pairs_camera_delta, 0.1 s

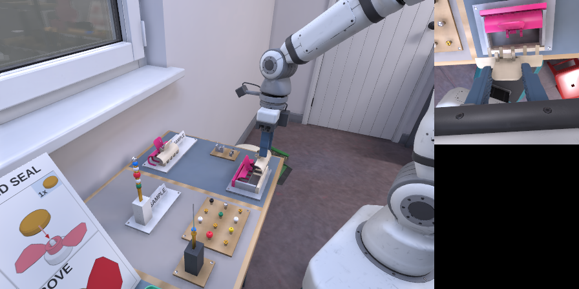R 131 11 723, -6 90 44, 39 -38 84, 39. Base. Camera 517, 3 -85 -53

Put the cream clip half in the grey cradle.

position x=+0 y=+10 z=+11 rotation rx=+0.2 ry=-0.6 rz=-0.8 grip=-10 | base forward=+0 left=+0 turn_left=+0.0
